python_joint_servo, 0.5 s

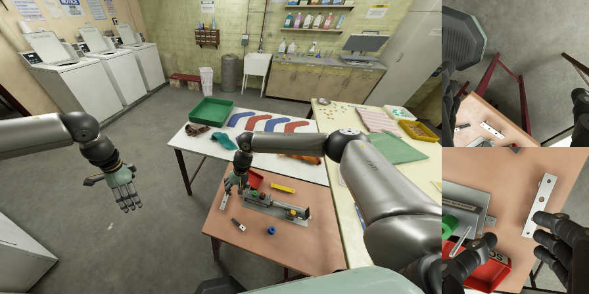R joints 80 34 -101 94 -71 -9 66, 518 -150 988, 1 6 -100, 11 99 6, 41, tips 0 -30 145, 23 28 147, 0 28 147, -23 29 147. L joints 112 50 -119 111 -73 8 -17, 497 284 1132, 1 -1 -100, 97 26 1, 126, tips 0 76 145, 23 -74 147, 0 -74 147, -23 -74 147. Torso joints 924. Base. Camera 138 -12 1656, 72 -12 -69, -16 -99 0
right.servo_j([1.390, 0.585, -1.754, 1.649, -1.235, -0.156, 1.158])
right.gripper.move(0.041)
right.move_thumb(0.000, -0.030, 0.145)
right.move_index(0.023, 0.028, 0.147)
right.move_middle(0.000, 0.028, 0.147)
right.move_ring(-0.023, 0.029, 0.147)
left.servo_j([1.952, 0.880, -2.077, 1.934, -1.283, 0.145, -0.296])
left.gripper.move(0.126)
left.move_thumb(0.000, 0.076, 0.145)
left.move_index(0.023, -0.074, 0.147)
left.move_middle(0.000, -0.074, 0.147)
left.move_ring(-0.023, -0.074, 0.147)
torso.move(0.924)
base.move(0.000, 0.000, 0.000)

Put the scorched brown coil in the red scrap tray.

right.servo_j([1.528, 0.809, -1.870, 1.751, -1.233, -0.031, 0.231])
right.move_middle(0.000, 0.029, 0.147)
left.servo_j([1.954, 0.879, -2.077, 1.933, -1.284, 0.146, -0.297])
torso.move(0.923)
